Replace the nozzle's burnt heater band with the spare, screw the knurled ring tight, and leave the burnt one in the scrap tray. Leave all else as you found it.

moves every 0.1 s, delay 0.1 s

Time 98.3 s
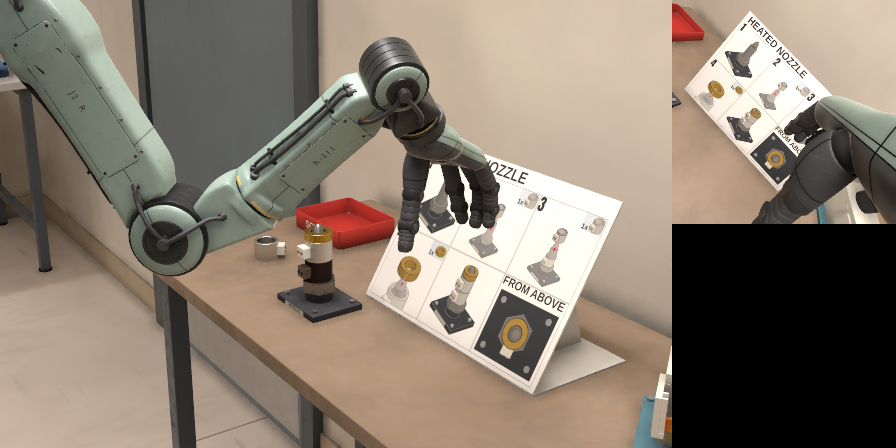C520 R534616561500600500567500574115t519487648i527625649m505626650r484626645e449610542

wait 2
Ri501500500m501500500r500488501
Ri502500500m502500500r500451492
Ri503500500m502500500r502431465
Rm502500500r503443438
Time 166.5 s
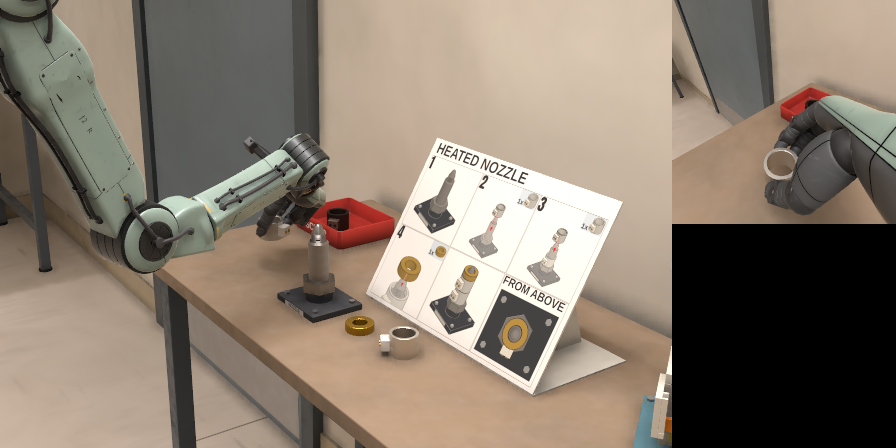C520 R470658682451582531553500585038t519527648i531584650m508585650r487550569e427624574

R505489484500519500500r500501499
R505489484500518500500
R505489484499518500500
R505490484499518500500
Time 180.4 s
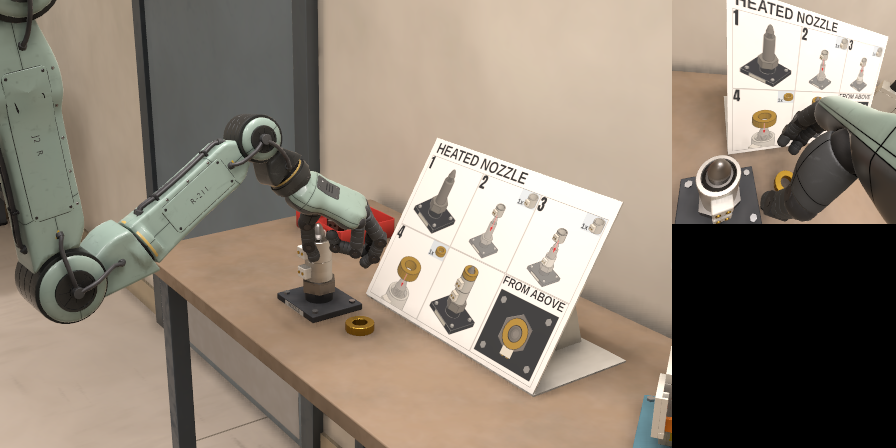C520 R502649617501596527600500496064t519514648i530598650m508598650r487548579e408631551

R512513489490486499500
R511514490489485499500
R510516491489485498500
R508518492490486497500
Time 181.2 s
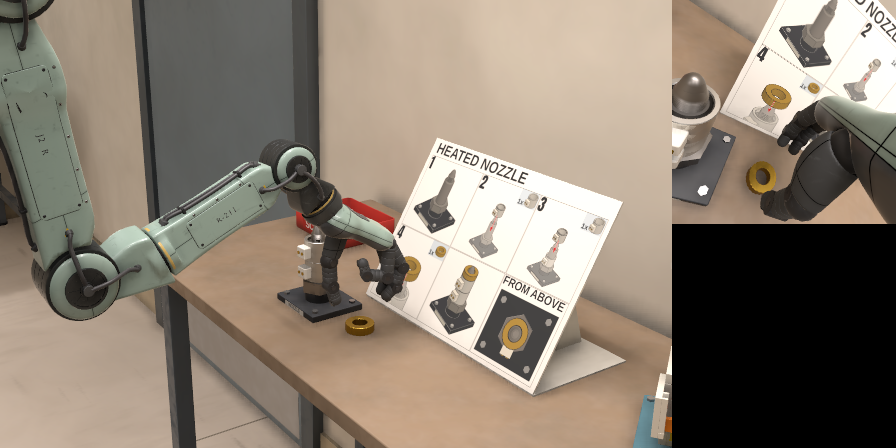C520 R509662609500600500594500535064t519514648i530598650m508598650r487548579e412630553

hold
R499515501t500501500
R498529502t500506500i500497500m500497500
R499529501t500502500i500499500m500499500
R500522501t500503500i500498500m500498500
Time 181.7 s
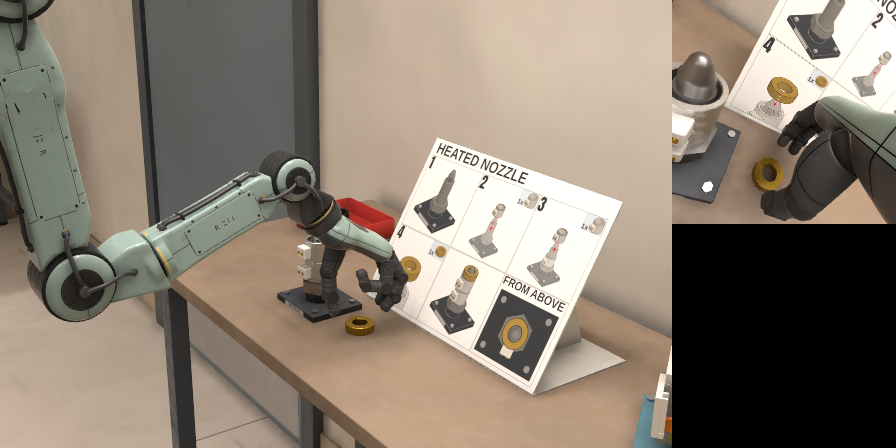C520 R509668610500600500594501534062t520516648i530597650m508597650r487548579e411631552

R499512500t500499500
R499504500
hold
R500500500
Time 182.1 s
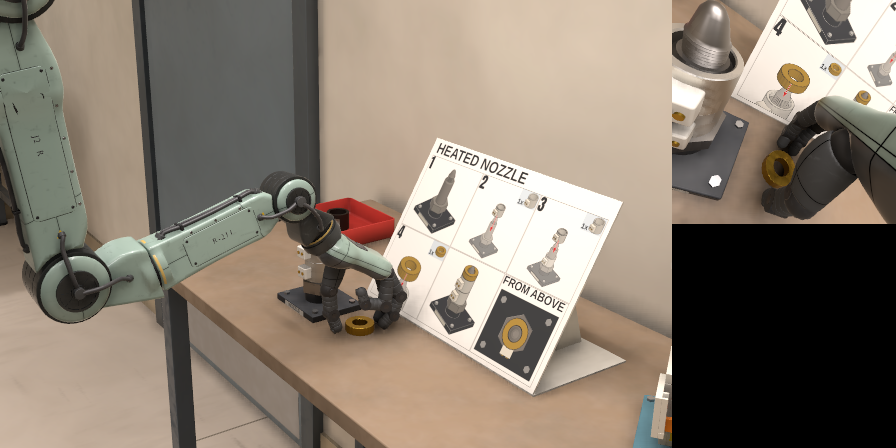C520 R509674610500600500594500534059t520518648i530596650m508595650r487548579e409631551

Rt500501500i500498500m500498500
Rt500505500i500495500m500495500
Rt500508500i500492500m500492500
Rt500510500i500490500m500490500
Rt500510500i500490500m500490500
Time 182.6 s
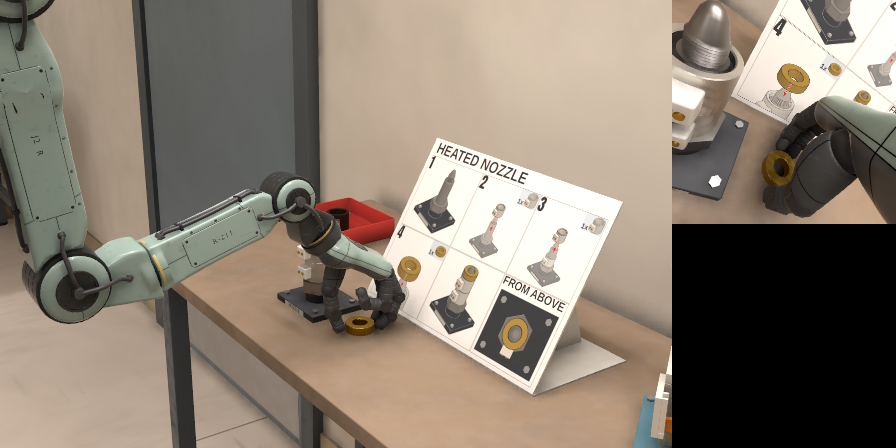C520 R509674610500600500594500534047t520523648i530589650m508589650r487548579e409631551

Rt500500501i500499500m501500500
Rt501508498i500497499m500497498r500500499
Rt502519495i499492497m500492496r500500497
R500498500500499500500t502527492i499487496m499487495r500500496
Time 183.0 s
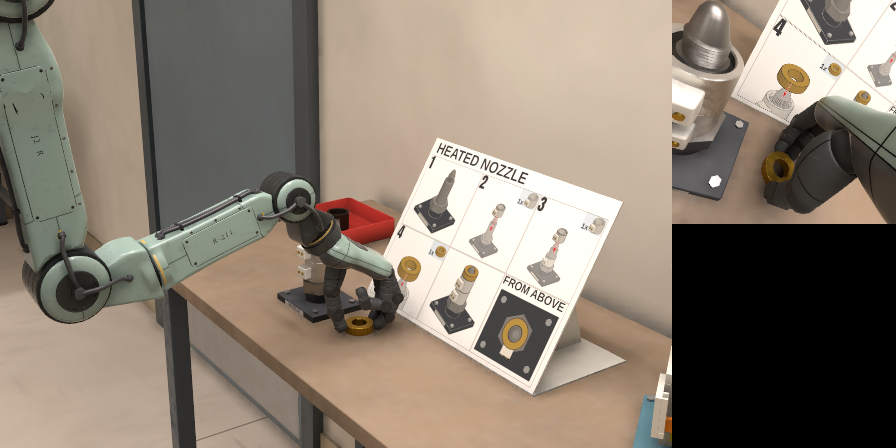C520 R509674610500600500594500534041t520526649i531586650m508586650r487548579e409631551

R499486501500494500500r500500496
R499474502500488500500t502527493i498485497m500485496r500500497
R497468504500485500500r500500497
R495468507500483500500r500501497
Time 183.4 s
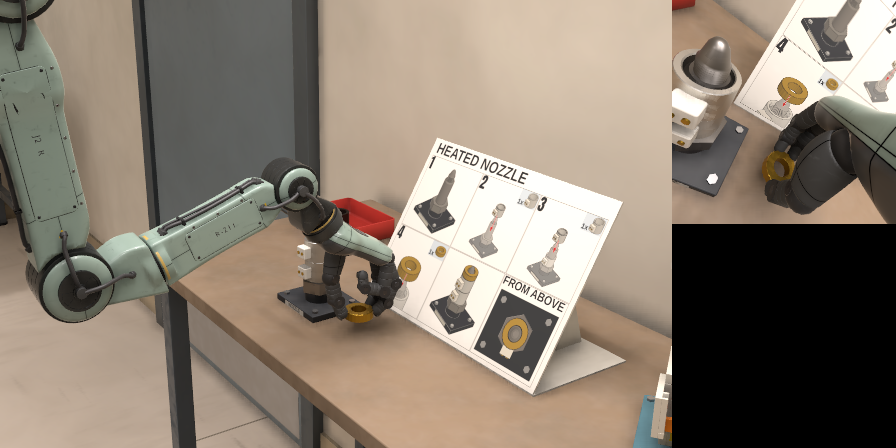C520 R508667610500600500589500546037t520528648i531584649m508585649r487548574e410631552

R495468510500482500500t501527492i498487497r500501497
R494469511500482500500r500501497
R493470512500483501500
R492470512501483501500r500501498
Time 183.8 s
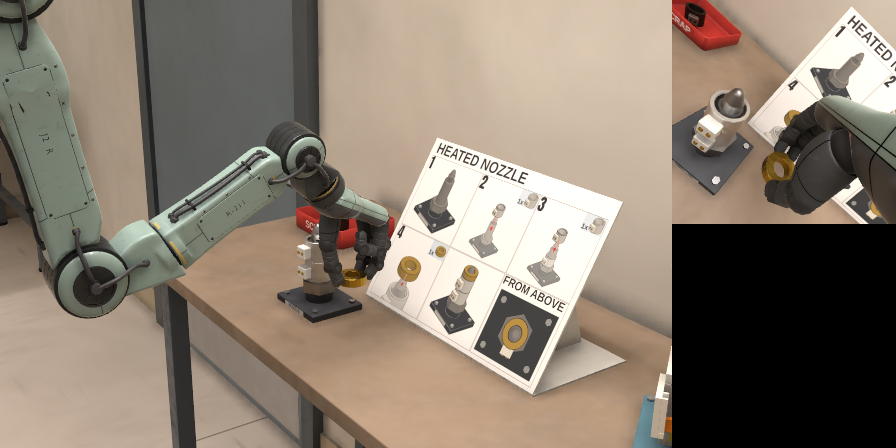C520 R505653615501600499574500568037t520528648i531583650m508584650r487549570e415630554

R491471513501482501500
R490472515500482501500
R489474518500482501500r500502499
R487477520500483501500
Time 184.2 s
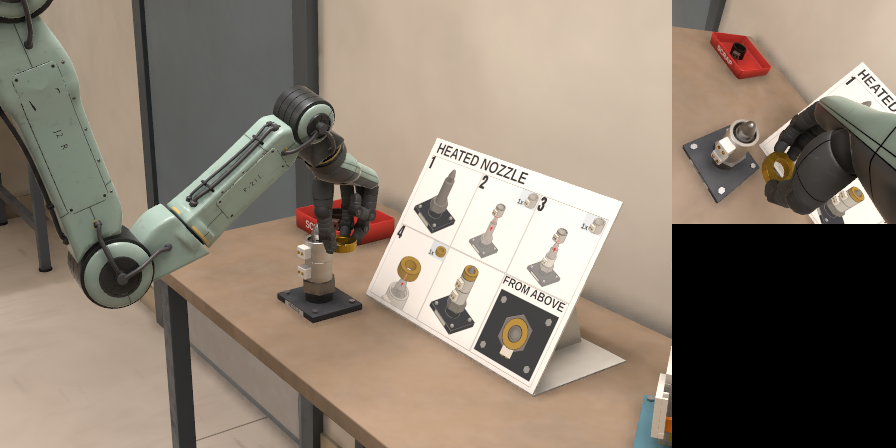C520 R502642620500600500556500583037t520528648i531584650m508584650r487550568e423628558

R485482522500483500500
R484488524500483500500
R485496523500484501500
R487502519500486501500
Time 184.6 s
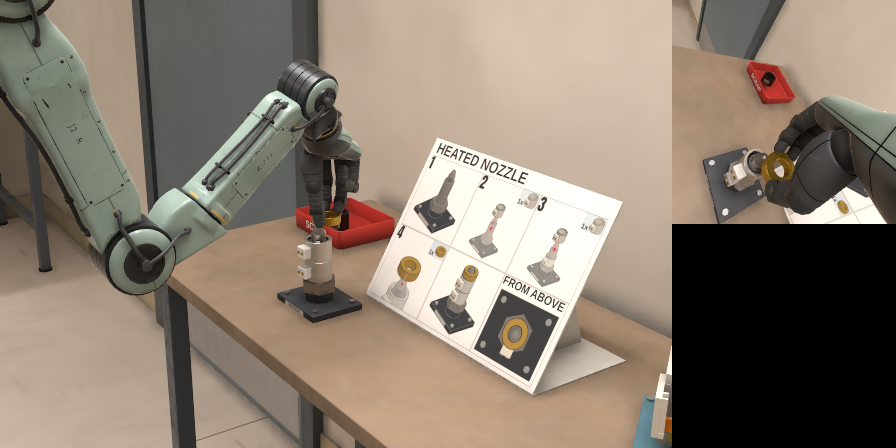C520 R495634631501600499529500596037t520528648i531584650m508584650r487552568e429626563

R493502512501492501500
hold
hold
hold
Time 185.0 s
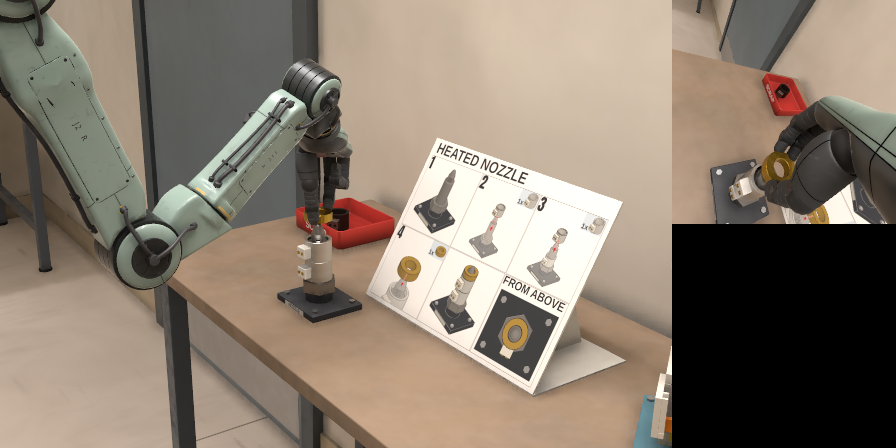C520 R492635635500600500519500598037t520528648i531584650m508584650r487552568e431625565

R500500500500500500500
R500500500
Re497496498
Re495492497
Re494489496
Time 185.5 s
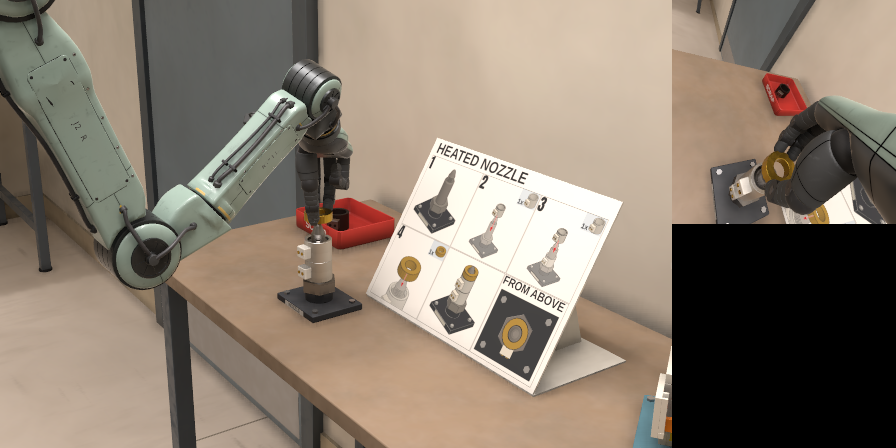C520 R492635635500600500519500598037t520528648i531584650m508584650r487552568e431624565

R499501500e493488496
Re492486495
Re492484495
Re492483495
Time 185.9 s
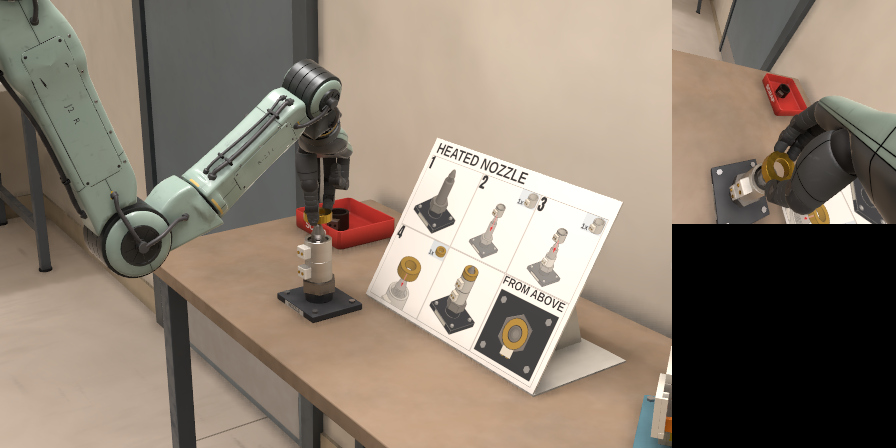C520 R492635635500600500519500598037t520528648i531584650m508584650r487552568e428619563

R500499499e492483495
Re493483495
Re494484496
Re495486497
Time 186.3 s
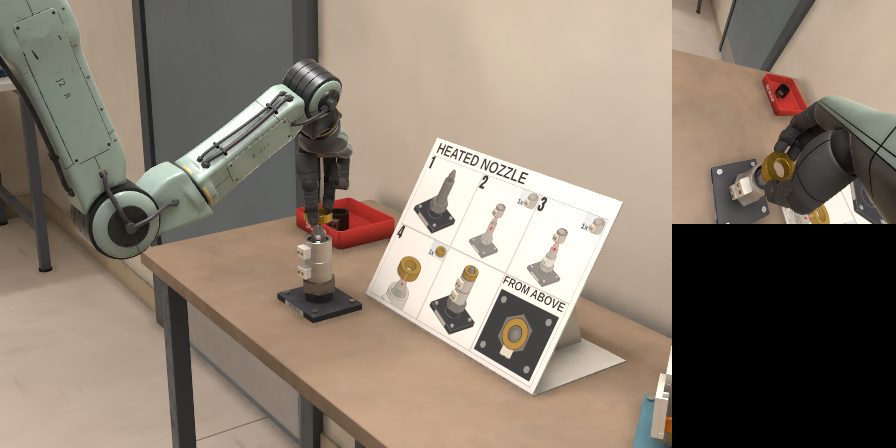C520 R492635635499600500519500598037t520528648i531584650m508584650r487552568e425611561

R500499500e496488497
Re497491498
hold
hold
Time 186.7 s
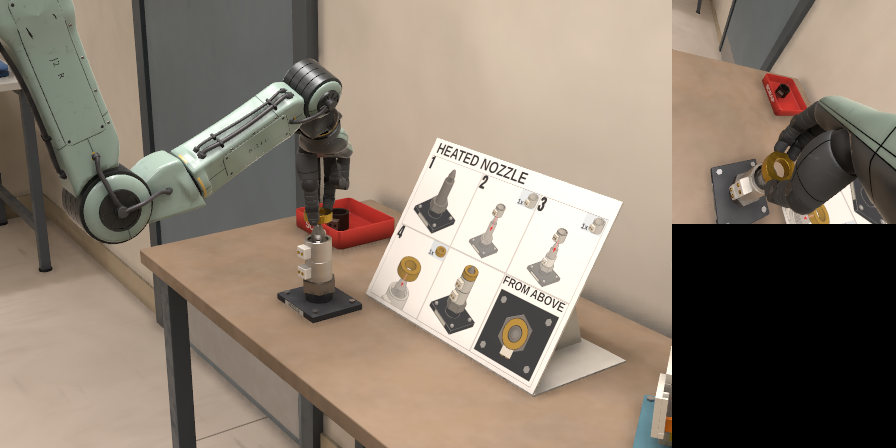C520 R492635635500600500519500598037t520528648i531584650m508584650r487552568e423606560

hold
hold
R500506500
R500513499
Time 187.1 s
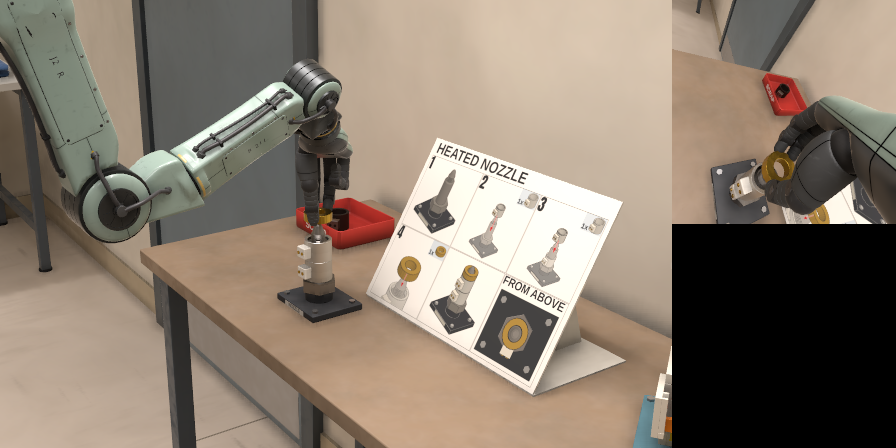C520 R492636635500600500519500598037t520528648i531584650m508584650r487552568e423606560

R499513499
R500509500
R500507500
R500506500
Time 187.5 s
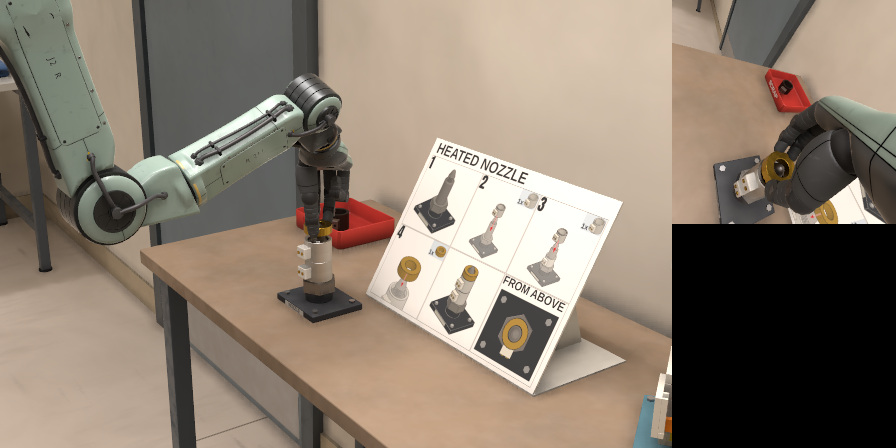C520 R492641635500600500519500598037t520528648i531584650m508584650r487552568e422606559

R500503500500503499500
R500500500500507499500
R500500500500512500500
R500501499500518500500
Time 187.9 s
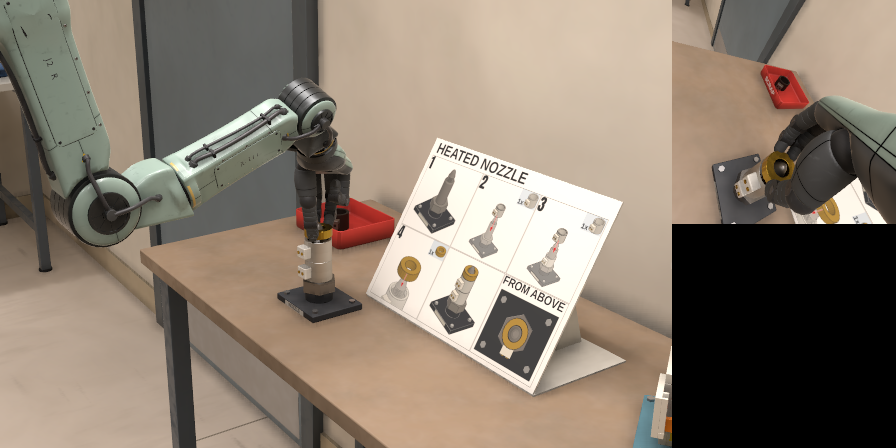C520 R492642635500600500526500597037t520528648i531584650m508584650r487552568e420606559

R500501500500524500500
R500501500500529500500
R500501499500530500500
R500501499500530500500
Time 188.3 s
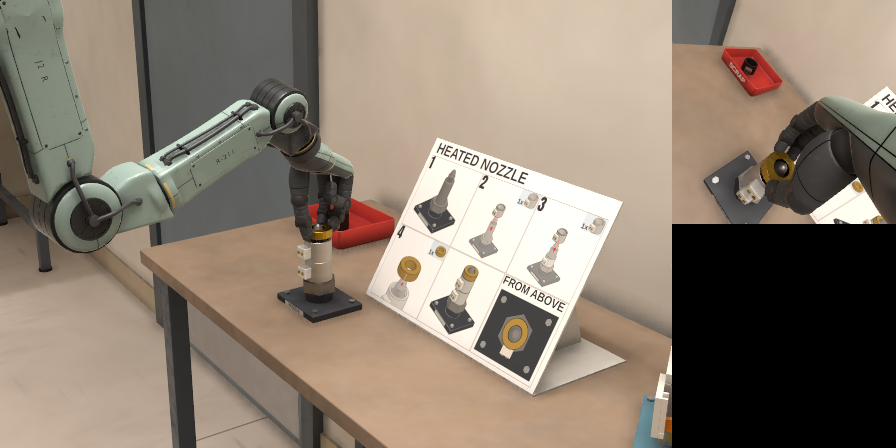C520 R492642635500600500561500579037t520528648i531584650m508585650r487552568e414608556

R500501500499531500500
R500501499499530500500
R500501499500530500500
R500501499500532500500
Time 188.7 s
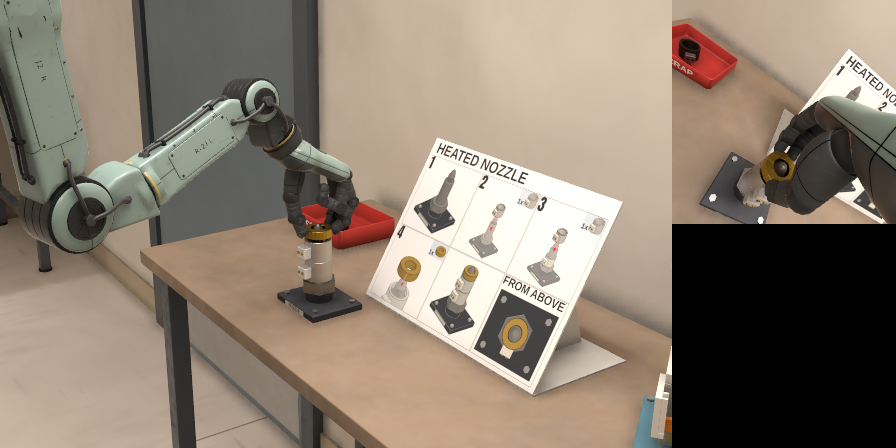C520 R492642635500600500590500544037t520528648i531584650m508584650r487552568e411608556

R500501499499533500500
R500501500499534501500
R500501500500536501500
R500501499500538501500
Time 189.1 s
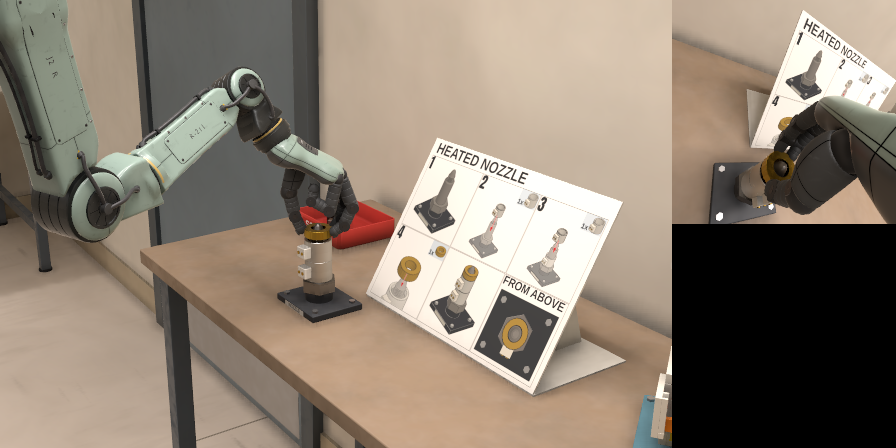C520 R492642635500600500600500500037t520528648i531584650m508584650r487552568e413607563

R500501499499541501500
R500501500499543501500
R499501500499538501500
R499500499499521501500
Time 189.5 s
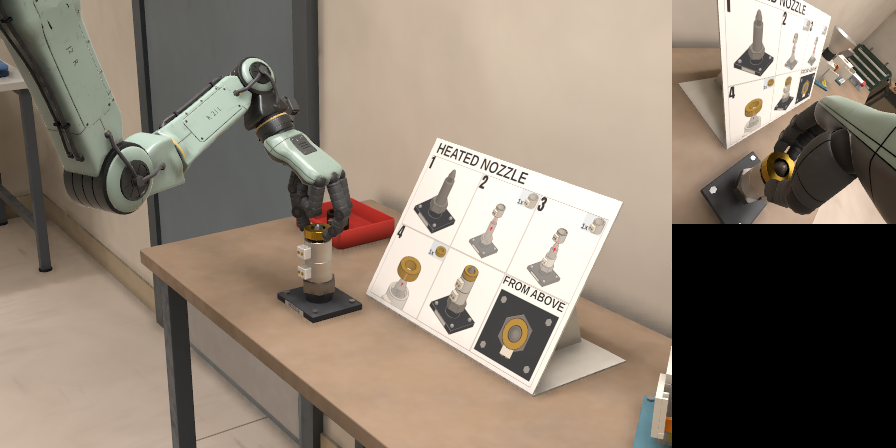C520 R492642635501600500577500436037t521528648i531584650m508584650r487552568e420602577

R499500499500506501500
hold
hold
R499501499t499518496i499491498m499491497
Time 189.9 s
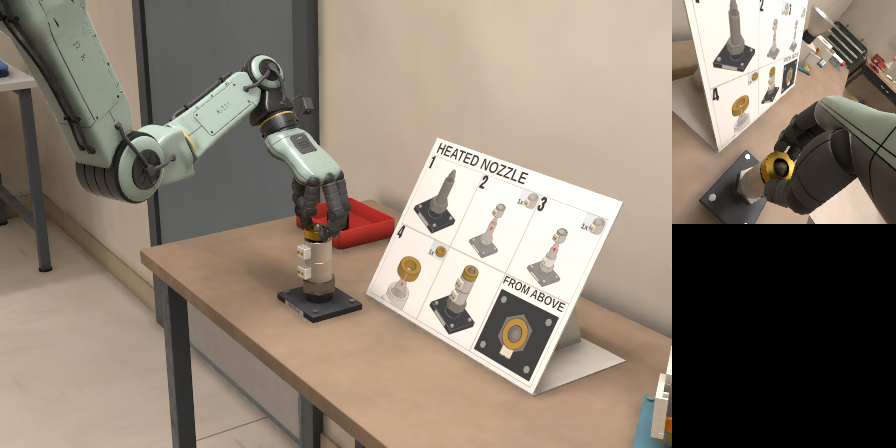C520 R492642635500600500568500427037t521528648i531584650m508584650r487552568e423600582

R499501499500498500500t500504499i500498499m500498499
R499501499500496500500t500499500i500501500m500501500
R499501500500494501500
R500501500500488501500t499500500i499501500m500501500
